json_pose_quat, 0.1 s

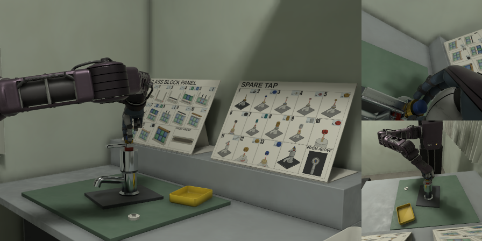R 557 -85 998, -1 0 -100, 46 89 0, 22, tips 13 22 104, 20 56 105, 4 57 105, -8 33 49, -18 34 44. Camera -186 -1143 1202, 67 74 -11, 74 -67 1
{"arm": {"position": [0.557, -0.085, 0.998], "rotation": [0.003, -0.238, -0.971, 0.002], "gripper": 0.022, "thumb": [0.013, 0.022, 0.104], "index": [0.020, 0.056, 0.105], "middle": [0.004, 0.057, 0.105], "ring": [-0.008, 0.033, 0.049], "little": [-0.018, 0.034, 0.044]}}

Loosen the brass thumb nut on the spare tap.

{"arm": {"position": [0.557, -0.086, 0.999], "rotation": [0.000, -0.427, -0.904, 0.003], "gripper": 0.029, "thumb": [0.013, 0.019, 0.104], "index": [0.019, 0.060, 0.105], "middle": [0.004, 0.060, 0.105], "ring": [-0.007, 0.033, 0.049]}}
